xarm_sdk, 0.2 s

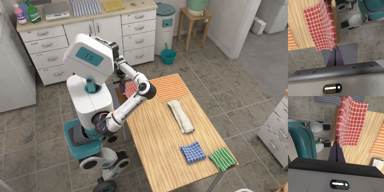R 276 67 937, 0 0 -100, 99 -12 0, 2. L 297 240 937, 0 0 -100, -99 12 0, 2. Base. Camera -67 -938 2077, 30 59 -75, 89 -45 1
right.set_servo_cartesian([276.3, 66.7, 936.9, -180.0, -0.1, 83.1])
right.set_gripper_position(13)
left.set_servo_cartesian([296.6, 239.7, 936.9, -179.8, 0.0, -96.9])
left.set_gripper_position(14)
base.move(0.0, 0.0, 0.0)

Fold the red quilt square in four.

right.set_servo_cartesian([275.4, 67.1, 956.9, -180.0, 0.0, 83.1])
right.set_gripper_position(8)
left.set_servo_cartesian([296.7, 239.7, 957.9, -179.9, 0.1, -96.8])
left.set_gripper_position(12)
base.move(-0.1, 0.0, 0.0)
